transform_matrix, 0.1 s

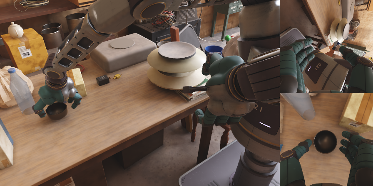R 764 -672 70, 8 -51 -85, -99 -17 0, 121, tips 0 -76 232, 37 73 235, 0 73 235, -37 73 235. L 357 -91 320, -38 -67 -64, -31 -56 77, 109, tips 0 70 232, 37 -67 234, 0 -68 234, -37 -68 234. Camera 847 292 749, -41 -70 -58, -84 54 -5
right matrix: 0.147 -0.986 0.085 0.764 -0.841 -0.169 -0.513 -0.672 0.520 0.004 -0.854 0.070; gripper: 0.121; thumb: 0.000 -0.076 0.232; index: 0.037 0.073 0.235; middle: 0.000 0.073 0.235; ring: -0.037 0.073 0.235
left matrix: 0.870 -0.314 -0.380 0.357 -0.493 -0.557 -0.669 -0.091 -0.002 0.769 -0.639 0.320; gripper: 0.109; thumb: 0.000 0.070 0.232; index: 0.037 -0.067 0.234; middle: 0.000 -0.068 0.234; ring: -0.037 -0.068 0.234

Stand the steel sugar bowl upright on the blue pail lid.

right matrix: 0.147 -0.985 0.092 0.765 -0.841 -0.173 -0.513 -0.677 0.521 -0.002 -0.853 0.056; gripper: 0.101; thumb: 0.000 -0.067 0.232; index: 0.037 0.061 0.235; middle: 0.000 0.061 0.235; ring: -0.037 0.061 0.235
left matrix: 0.870 -0.313 -0.381 0.357 -0.493 -0.556 -0.669 -0.091 -0.003 0.770 -0.638 0.320; gripper: 0.110
